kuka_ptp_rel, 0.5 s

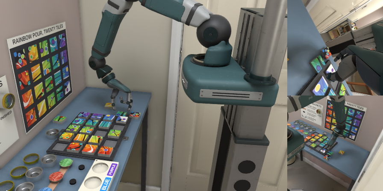R joints 20 61 95 64 151, 404 -123 59, -2 32 -95, -100 -5 0, 31, tips 15 15 124, 15 78 125, 7 44 70. Torso joints 778. Base. Camera 227 899 593, 7 -91 -41, -100 -9 2

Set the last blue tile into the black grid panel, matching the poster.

PTP_REL {A1 4.23, A2 7.19, A3 -10.49, A4 7.63, A5 -11.95}
